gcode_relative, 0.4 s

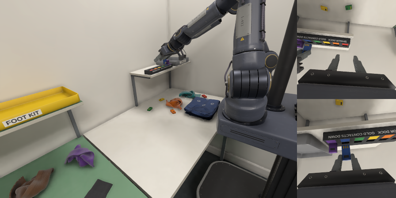R 667 -135 409, 82 1 -58, 0 100 1, 27. L 587 58 430, 82 0 -57, 0 100 -1, 44. Base. Camera -5 784 563, 65 -65 -41, -73 -67 -9

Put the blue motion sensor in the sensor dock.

T1 G91 G1 X1.5 Y0.3 Z-6.3 A0.0 B0.0 C0.0 S0.9
